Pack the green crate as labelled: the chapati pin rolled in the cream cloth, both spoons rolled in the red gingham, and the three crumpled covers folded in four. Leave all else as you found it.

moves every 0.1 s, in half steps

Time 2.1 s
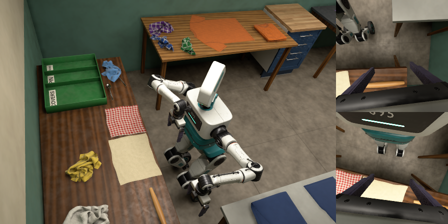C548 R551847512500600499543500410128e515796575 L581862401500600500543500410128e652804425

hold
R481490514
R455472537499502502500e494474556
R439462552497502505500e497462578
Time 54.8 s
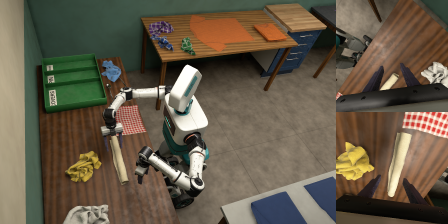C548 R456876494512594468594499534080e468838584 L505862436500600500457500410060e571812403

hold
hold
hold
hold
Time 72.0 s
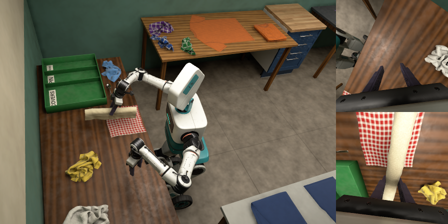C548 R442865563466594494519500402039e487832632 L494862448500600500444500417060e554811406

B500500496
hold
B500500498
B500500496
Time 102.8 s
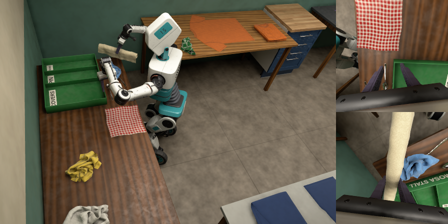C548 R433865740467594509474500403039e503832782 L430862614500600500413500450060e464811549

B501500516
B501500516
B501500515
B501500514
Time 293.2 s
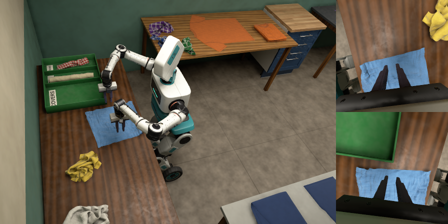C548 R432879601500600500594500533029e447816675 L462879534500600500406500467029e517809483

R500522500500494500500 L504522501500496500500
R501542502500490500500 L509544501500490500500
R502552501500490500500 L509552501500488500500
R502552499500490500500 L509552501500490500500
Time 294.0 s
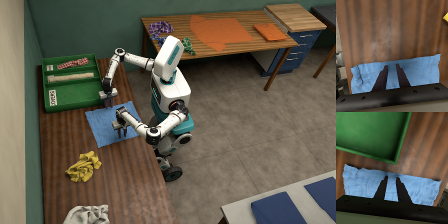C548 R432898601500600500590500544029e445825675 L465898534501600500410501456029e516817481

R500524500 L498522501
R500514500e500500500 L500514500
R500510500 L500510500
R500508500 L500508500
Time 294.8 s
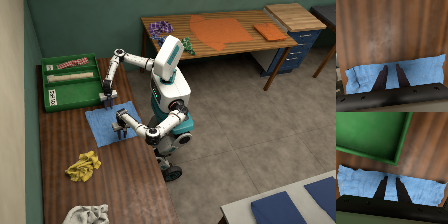C548 R432902601499600500590500544025e445826674 L465903534500600500410500456029e516819481

L500502500499500498509
hold
hold
hold
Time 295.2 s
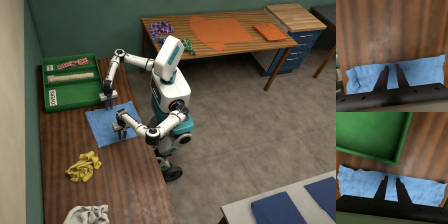C548 R432902601499600500590500544028e445826675 L465903534500600500410500456028e515819481

hold
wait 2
R500504500499500498493 L499502498500500500493
hold
R501504502500500500500
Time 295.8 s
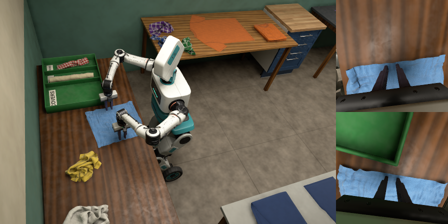C548 R432902601500600500590500544028e445826675 L465903534500600500410500456028e516819481

L500502500
hold
hold
R500504500500500500494 L500502500500500500494
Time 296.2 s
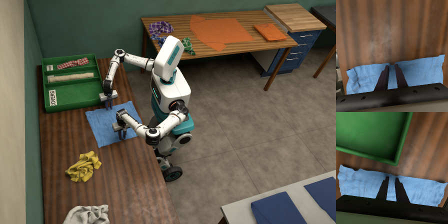C548 R432902601500600500590501544021e445826675 L465903534500600500410500456021e516819481

hold
hold
hold
R498504501499500498495 L500502500500500500495
hold
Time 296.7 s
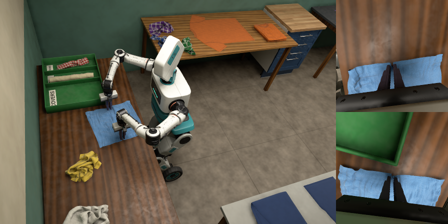C548 R432902601500600500590500544011e445826675 L465903534500600499410500456010e516819481

R500504500500500500500
hold
R500504500500500500496 L500502500500500500497
hold
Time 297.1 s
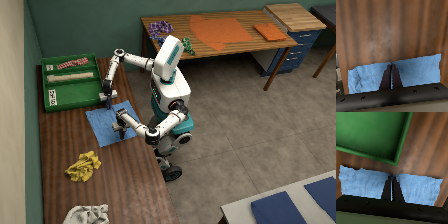C548 R432902601500600500590500544004e445826675 L465903534500600499410500456005e516819481

R501504502500500500504
hold
R498504501500500500495 L499502498500498500495
hold
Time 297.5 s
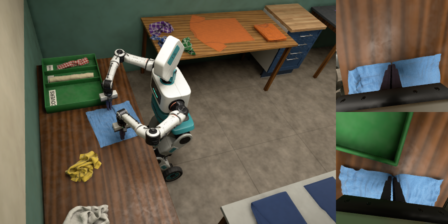C548 R432902601499600499590501544006e445826675 L465903534500600499410500456001e516819481

hold
L500502500
hold
hold
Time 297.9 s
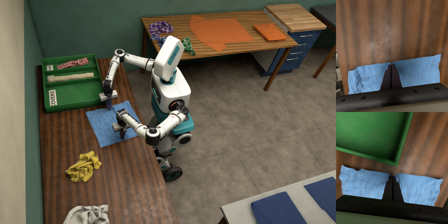C548 R432902601499600500590501544001e445826675 L465903534500600499410500456001e516819481

hold
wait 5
R498486499 L498484499
R493466496499498502500 L497464497499500502500
R492454494497498505500 L495454497497498505500
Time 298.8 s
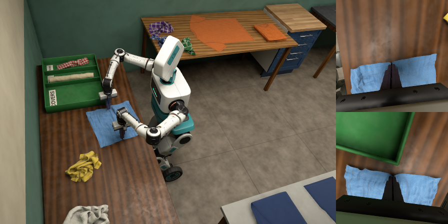C548 R431898601498600499589502545001e445825675 L465898534498600499411498455001e516817481

R493454496 L495454497497498505500
R492456494499500502500 L497454497
R489456493497498505500 L494454495499498504500
R479448487496496507500e503472497 L487448491496496507500e507470504
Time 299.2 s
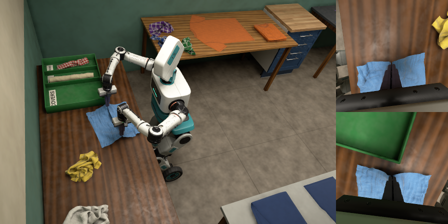C548 R429887599495600497589506546001e446821675 L464887533495600497412494454001e519813481

R469442480495494510500e503470491 L479442486494496508500e506464506
R461440476495494512500e502472485 L474440483493494511500
R461440476495494510500 L474440483493494511500
R463440476493494511500 L476438484493494511500
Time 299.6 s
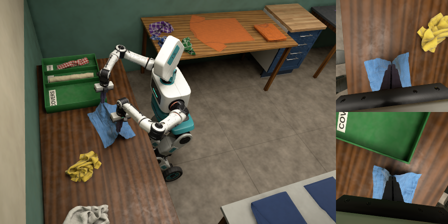C548 R421873594487599492586515550001e446814672 L458873529487599492414485451001e520806482

R461440476493496512500 L476438484493494511500
R461438474493496512500 L474438483493494512500
R461442474493494511500 L473444481495494510500
R456456472495494510500 L468456478495494510500
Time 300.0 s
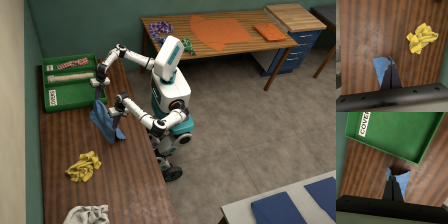C548 R412860588480597487582524552001e447810669 L452860525480597487418476448001e521801483

R450470465495494510500e499488471 L463470476494494508500
R447478462494494508500e501488468 L461478474492494509500
R445478464494494508500 L461478474492494509500
R448478466493494511500 L461478474495494510500e495488510
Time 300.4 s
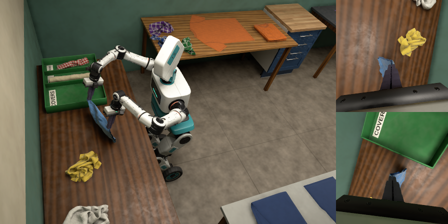C548 R400855580475595482578531555001e447808661 L444855520475595481422469445001e519799486

R447476464493494511500 L461478474495494510500
R447476464493494511500 L461476474494494508500
R447478464494494508500 L460476472494494508500
R447478464494494508500 L459476475492494509500
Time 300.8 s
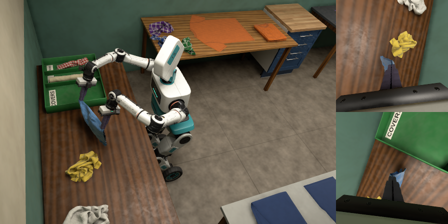C548 R388850572470592476573538557001e447808652 L435850514470592476427462443001e517797488

R452478467495494510500 L463478476492494509500
R469486480496496507500 L479488486
L492496494
L500500500501500502500
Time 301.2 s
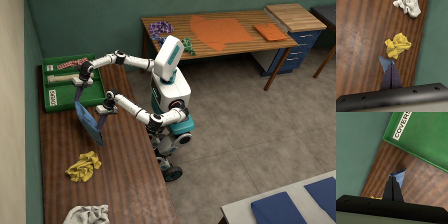C548 R383848569468591473570542558001e447808645 L430847511468591473429458443001e515796490

L501500502
hold
hold
hold
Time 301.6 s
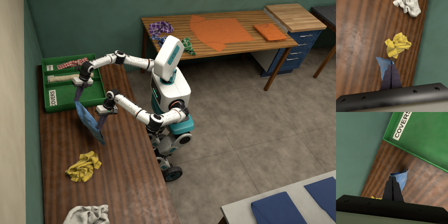C548 R383848569467591473570542557001e447808645 L431847511468591473430458443001e516796490

hold
hold
hold
hold
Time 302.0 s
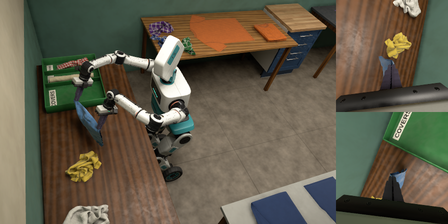C548 R383848569467591473570542557001e447808645 L431847511468591473430458443001e516796490

hold
hold
hold
hold
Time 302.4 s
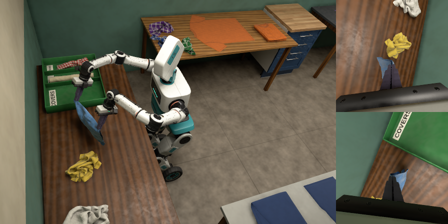C548 R383848569467591473570542557001e447808645 L431847511468591473430458443001e516796490

hold
hold
hold
hold
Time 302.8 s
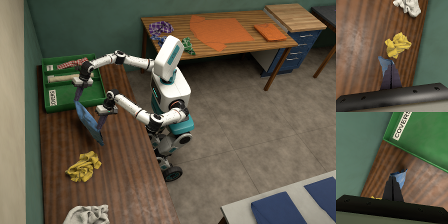C548 R383848569467591473570542557001e447808645 L431847511468591473430458443001e516796490

hold
hold
hold
hold
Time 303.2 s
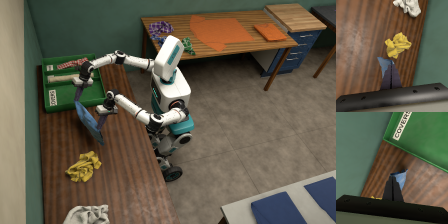C548 R383848569467591473570542557001e447808645 L431847511468591473430458443001e516796490

hold
R503512503 L505512503
R508524506 L508526506
R509530508 L508530506
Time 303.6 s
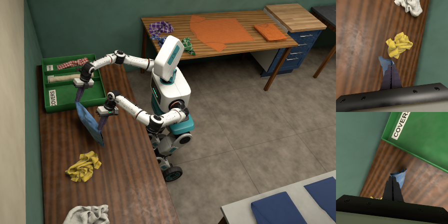C548 R384851570467591473570542557001e447809648 L432851512468591473430458443001e516797489

R509530508 L509528508e505502496
R517532516e496508535 L517532516
R527534521 L525532522
R530532524 L530532524
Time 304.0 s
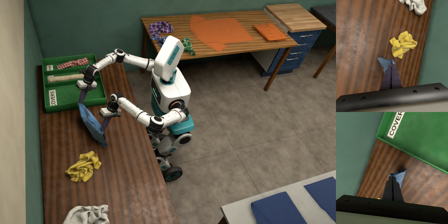C548 R389858573467590473570543557001e445811655 L436858516467591473430458443001e517798488

R530534524 L530534524
R528534525 L528536525
R528534525 L528534525
R530534524 L530534524
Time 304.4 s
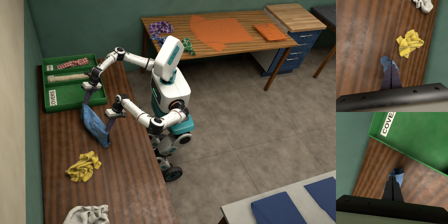C548 R395866579467590473570543557001e445815665 L443866521467591473430458443001e518800486

R530534524 L530534522
R528534525 L530534522
R528534525 L530534524
R528534525e506506532 L528534525e495500504
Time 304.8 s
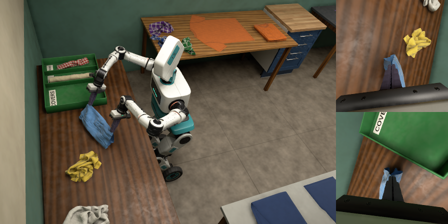C548 R402873584467590473570543557001e446818673 L449873526467591473430458443001e517802486

R530534522 L528532525
R530532522 L530532524
R530534524 L528534525
R528534525 L528534525
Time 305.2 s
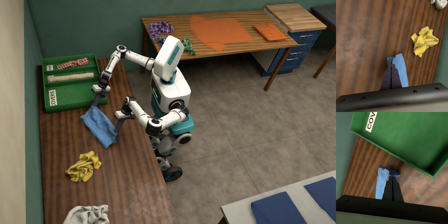C548 R408881590467590473570543557001e447820680 L456881532467591473430458443001e515803486

R528534525 L530534524
R528532525 L528532523
R530534524 L528532525
R530534524 L530534524
